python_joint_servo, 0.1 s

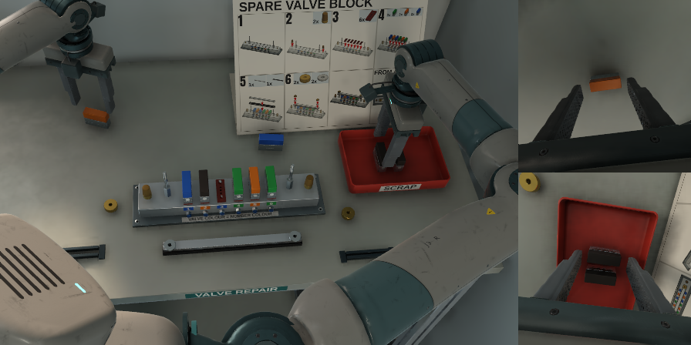R joints 98 69 -106 83 -86 81 -76, 588 -586 862, 0 0 -100, 100 -1 0, 70. L joints 87 9 -87 58 86 -90 -152, 749 37 871, 0 0 -100, -36 -93 0, 70. Torso joints 638. Base. Camera -112 -177 1854, 55 -11 -83, -11 -99 5
right.servo_j([1.714, 1.212, -1.854, 1.454, -1.502, 1.420, -1.333])
right.gripper.move(0.070)
left.servo_j([1.519, 0.150, -1.522, 1.004, 1.503, -1.572, -2.657])
left.gripper.move(0.070)
torso.move(0.638)
base.move(0.000, 0.000, 0.000)

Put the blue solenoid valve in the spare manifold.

right.servo_j([1.718, 1.184, -1.843, 1.490, -1.502, 1.433, -1.427])
left.servo_j([1.519, 0.149, -1.522, 1.002, 1.503, -1.572, -2.658])
